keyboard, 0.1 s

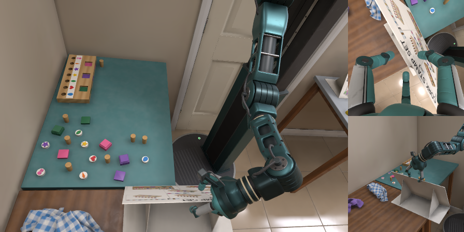R 189 627 215, -30 94 17, 79 15 59, 61, tips 0 -39 152, 34 19 152, -34 19 152. Base. Camera 919, 13 77 63, 99 -16 0

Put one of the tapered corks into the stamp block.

> d2 r5 s1
